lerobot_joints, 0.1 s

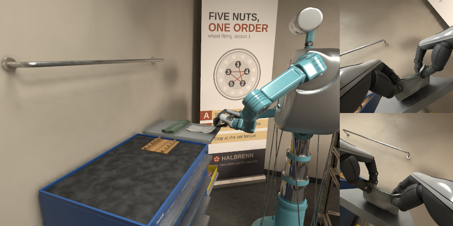R joints 5 9 -43 94 -68 -24 95, 469 18 1024, 65 42 -63, 70 -1 71, 0, tips 14 43 122, 22 52 125, 4 53 124. L joints 58 38 -116 103 -54 -67 142, 467 95 1023, 65 -42 -64, -70 0 -71, 0, tips 15 -40 124, 21 -53 125, 4 -53 124. Torso joints 490. Base. Camera 181 1424 1439, 40 -88 -24, -91 -42 -1
{"right_j1.pos": 5.2, "right_j2.pos": 8.8, "right_j3.pos": -43.3, "right_j4.pos": 94.4, "right_j5.pos": -68.1, "right_j6.pos": -24.3, "right_j7.pos": 95.4, "right_grip.pos": 0, "right_thumb_x.pos": 13.7, "right_thumb_y.pos": 42.9, "right_thumb_z.pos": 122.3, "right_index_x.pos": 22.0, "right_index_y.pos": 51.7, "right_index_z.pos": 124.9, "right_middle_x.pos": 3.8, "right_middle_y.pos": 53.5, "right_middle_z.pos": 123.7, "left_j1.pos": 58.1, "left_j2.pos": 38.2, "left_j3.pos": -116.1, "left_j4.pos": 103.0, "left_j5.pos": -53.7, "left_j6.pos": -67.4, "left_j7.pos": 142.4, "left_grip.pos": 0, "left_thumb_x.pos": 15.3, "left_thumb_y.pos": -40.1, "left_thumb_z.pos": 123.5, "left_index_x.pos": 21.2, "left_index_y.pos": -53.3, "left_index_z.pos": 125.2, "left_middle_x.pos": 4.0, "left_middle_y.pos": -52.6, "left_middle_z.pos": 124.3, "t1.pos": 490.4, "forward.pos": 0.0, "left.pos": 0.0, "turn_left.pos": 0.0}

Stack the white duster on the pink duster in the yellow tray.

{"right_j1.pos": 11.5, "right_j2.pos": 13.4, "right_j3.pos": -49.0, "right_j4.pos": 102.4, "right_j5.pos": -43.4, "right_j6.pos": -35.9, "right_j7.pos": 79.1, "right_grip.pos": 0, "right_thumb_x.pos": 17.7, "right_thumb_y.pos": 64.9, "right_thumb_z.pos": 112.3, "right_index_x.pos": 19.5, "right_index_y.pos": 35.9, "right_index_z.pos": 116.7, "right_middle_x.pos": 4.8, "right_middle_y.pos": 48.2, "right_middle_z.pos": 121.6, "left_j1.pos": 63.6, "left_j2.pos": 41.7, "left_j3.pos": -114.8, "left_j4.pos": 111.0, "left_j5.pos": -43.1, "left_j6.pos": -63.6, "left_j7.pos": 136.9, "left_grip.pos": 0, "left_thumb_x.pos": 16.3, "left_thumb_y.pos": -54.1, "left_thumb_z.pos": 118.6, "left_index_x.pos": 20.2, "left_index_y.pos": -42.2, "left_index_z.pos": 121.2, "left_middle_x.pos": 4.0, "left_middle_y.pos": -49.6, "left_middle_z.pos": 123.3, "t1.pos": 491.1, "forward.pos": 0.0, "left.pos": 0.0, "turn_left.pos": 0.0}
